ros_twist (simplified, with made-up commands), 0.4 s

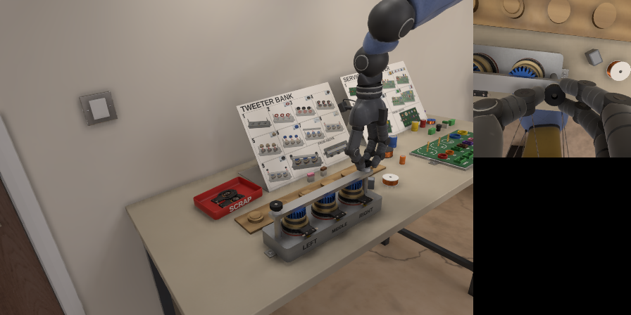R 661 -146 997, -1 0 -100, -14 -99 0, 16, tips 0 -20 175, 15 19 176, -15 19 177. Base. Camera 296 594 1382, 71 -58 -40, -66 -74 -11

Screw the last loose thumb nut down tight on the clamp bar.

twist: {linear: {x: 0.003, y: -0.004, z: 0.000}, angular: {x: -0.02, y: -0.01, z: -1.80}}
gripper: {position: 0.001}
thumb: {thumb_x: 0.000, thumb_y: 0.000, thumb_z: 0.000}
index: {index_x: 0.000, index_y: 0.000, index_z: 0.000}
middle: {middle_x: 0.000, middle_y: 0.000, middle_z: 0.000}
cmd_vel: {linear: {x: 0.000, y: 0.000}, angular: {z: 0.000}}
